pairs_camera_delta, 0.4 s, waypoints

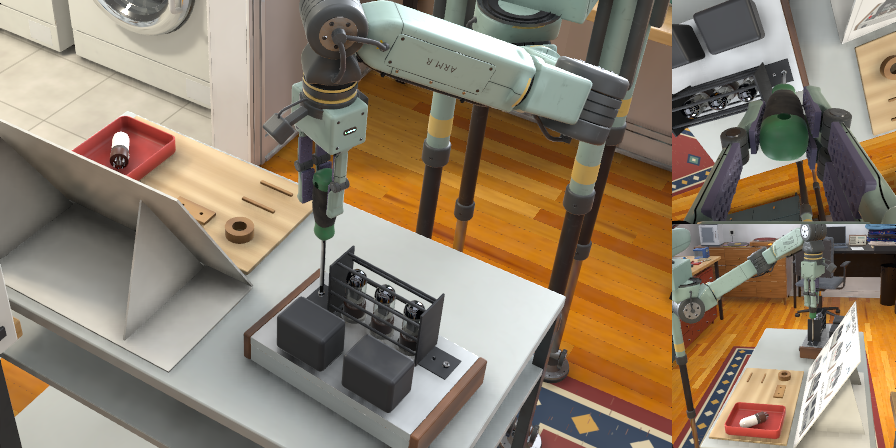R -14 -37 1286, -4 76 65, -58 -54 60, 31. Base. Camera 1037, 4 -76 -65

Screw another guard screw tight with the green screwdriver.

position x=+0 y=+0 z=+3 rotation rx=-2.0 ry=+39.7 rz=+33.5 grip=-12 | base forward=+0 left=+0 turn_left=+0.0
